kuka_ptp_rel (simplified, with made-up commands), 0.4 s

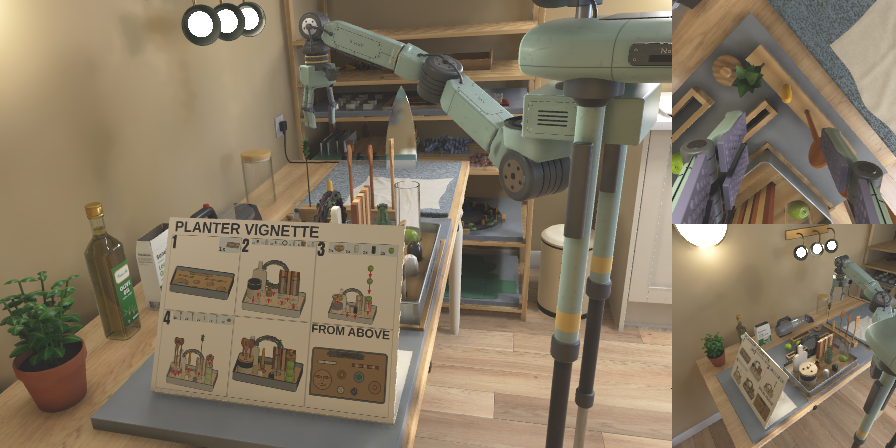R joints 33 117 -86 45 -73 111 -142, 845 -87 323, 1 0 -100, -38 -92 -1, 56. Torso joints 617. Base. Camera -116 1152 625, 56 -74 -37, -81 -58 -7

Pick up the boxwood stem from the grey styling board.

PTP_REL {A1 -9.47, A2 -0.35, A3 -3.50, A4 -12.44, A5 -4.86, A6 -2.25, A7 -5.53}
